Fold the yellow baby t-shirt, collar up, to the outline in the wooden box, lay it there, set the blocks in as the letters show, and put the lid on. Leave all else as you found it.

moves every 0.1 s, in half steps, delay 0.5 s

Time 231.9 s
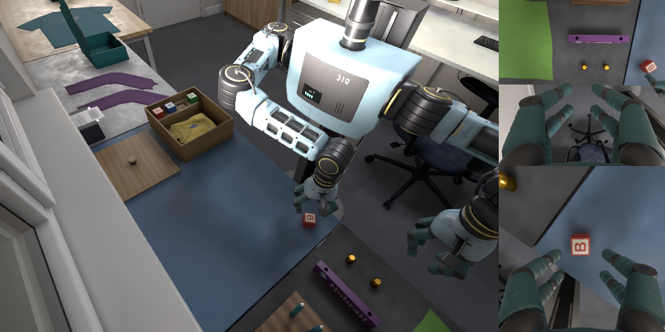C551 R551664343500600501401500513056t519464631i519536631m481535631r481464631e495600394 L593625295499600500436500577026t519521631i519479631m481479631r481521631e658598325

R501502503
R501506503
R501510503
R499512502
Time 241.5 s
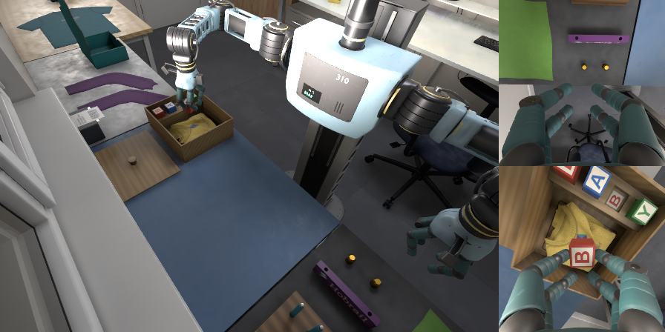C551 R453646436501600500540500592030t519478632i519524631m481515630r481485630e479601508 L593625295499600500436500577026t519521631i519479631m481479631r481521631e658598325

R477512545502530501500
R482512536500530500500t500503500i500495499r500500499
R486514526500526500500t500506499i500490498m500496499r500505499
R491514518500522500500t500509498i500486496m500491497r500509497
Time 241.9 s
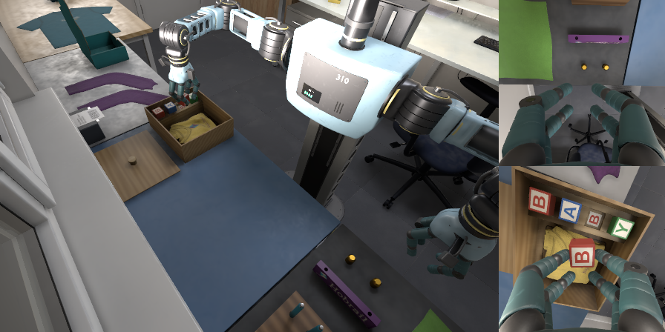C551 R447647446501600500556500583030t519477631i519524631m481518631r481482631e485602512 L593625295499600500436500577026t519521631i519479631m481479631r481521631e658598325

R495512511502516501500t500508498i500487497m500493498r500507498
R499512506502512501500t500506498i500490497m500498499r500502499
R500510504t500505499i500492498m500503501r500497501
R501510503t500504499i500494499m500504502r500495502
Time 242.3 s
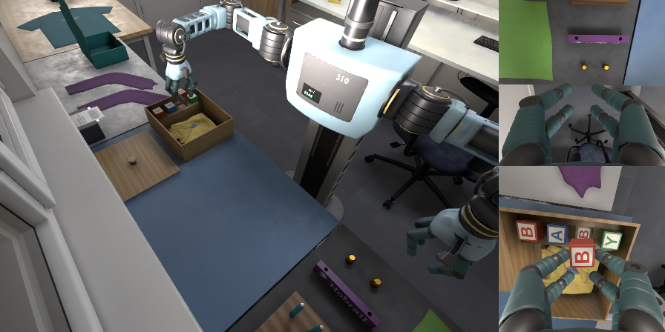C551 R444650452501600500568499573031t519477631i519524631m481519630r481481630e488602514 L593625295499600500436500577026t519521631i519479631m481479631r481521631e658598325

R501510503i500495499m500504502r500495502
R501510503t500503499m500504501r500496501e503508502
R501510503i500496499
R499508502m500503500r500498500
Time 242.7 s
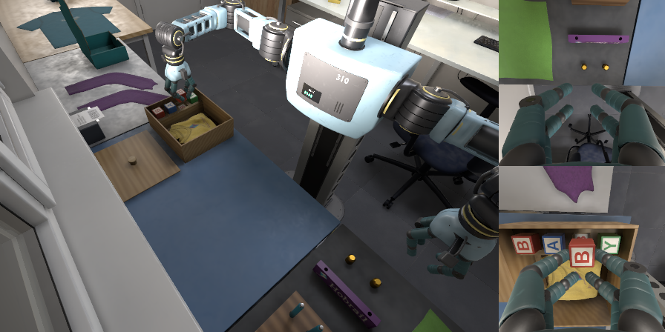C551 R442652454501600501575499566029t519478631i519523631m481513629r481487628e488602514 L593625295499600500436500577026t519521631i519479631m481479631r481521631e658598325

R502508501
R502508501t500504499i500493498m500498500r500501500
R502508501t500506499i500490497m500495499r500504499
Ri500489497m500494499r500506499
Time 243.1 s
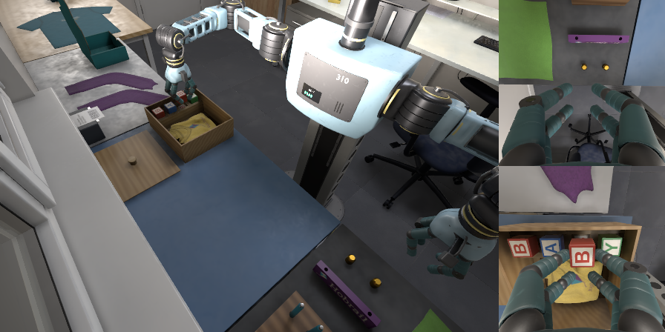C551 R442654455501600501575499566030t519477631i519524632m481518630r481482630e489603514 L593625295499600500436500577026t519521631i519479631m481479631r481521631e658598325

Rr500504499
Rt500505499i500492498m500499500r500501500
Rt500504499i500493498m500502500r500498500
Ri500494499m500504501r500497501
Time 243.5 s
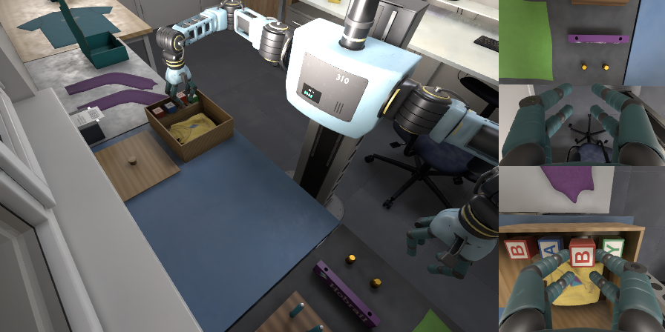C551 R442656455501600501575499566030t519478631i519524631m481517630r481482630e489603514 L593625295499600500436500577026t519521631i519479631m481479631r481521631e658598325

Rt500503499i500495499m500504501r500496501
Ri500496499m500504501r500496501
R502500501t500502499
R502502501498500499500i500496499
Rt500504500i500494499m500499500r500501500
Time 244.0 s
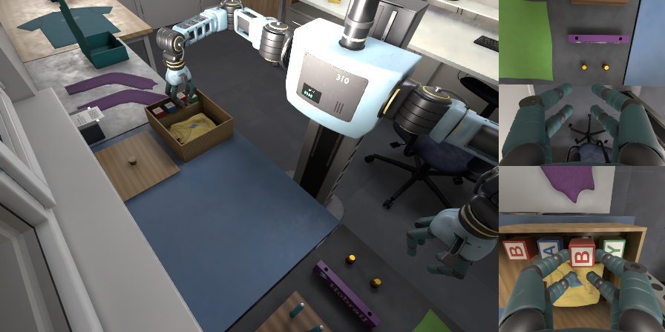C551 R442656455501600501575499566030t519478632i519524631m481516630r481484630e489603514 L593625295499600500436500577026t519521631i519479631m481479631r481521631e658598325

R501504503497500501500t500506499i500490498m500495499r500505499
R499504502t500508498i500488497m500493498r500507498
R499506502t500506498i500490497m500496498r500504498
R500506500497500501500t500505499i500492498m500500499r500499500
R502506501t500503499i500494498m500503501r500497501
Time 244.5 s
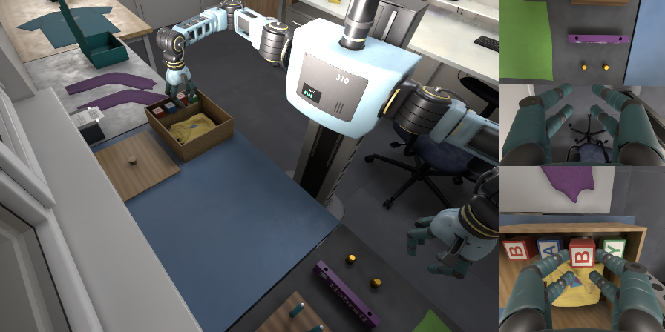C551 R442656454501600500575499566031t519477631i519524631m481519631r481481631e489603514 L593625295499600500436500577026t519521631i519479631m481479631r481521631e658598325

R502506501m500504501r500496501
R502506501t500503499i500495499m500504501r500497501
R502506501i500496499m500503501r500497501
R502506501t500504499i500493498m500500501r500501500
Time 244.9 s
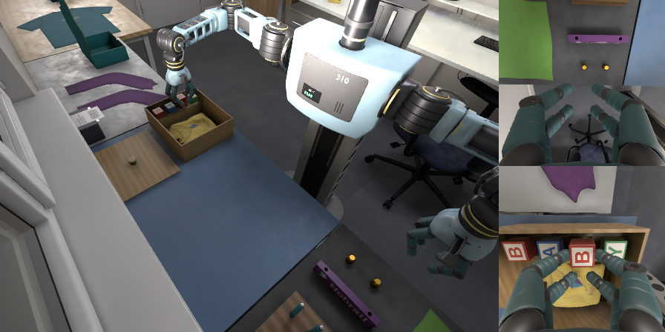C551 R442657455501600499575500566030t519478631i519524631m481514629r481486629e489603515 L593625295499600500436500577026t519521631i519479631m481479631r481521631e658598325

R502504501t500505499i500491498m500497500
R502504501m500496499r500503499
Rm500498499
R502502501i500493499m500501500r500500499
